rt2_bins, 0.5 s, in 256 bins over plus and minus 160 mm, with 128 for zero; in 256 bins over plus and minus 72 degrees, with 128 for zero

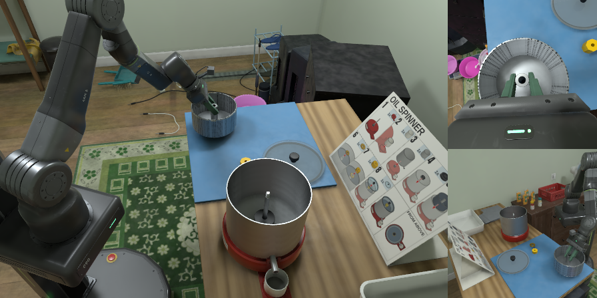R 304 584 926, 51 21 -83, 39 -92 0, 26. Base. Camera 649 -356 1688, -22 68 -70, 95 31 -1

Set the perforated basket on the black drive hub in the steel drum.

0 157 86 199 128 128 117 255 128 128 128
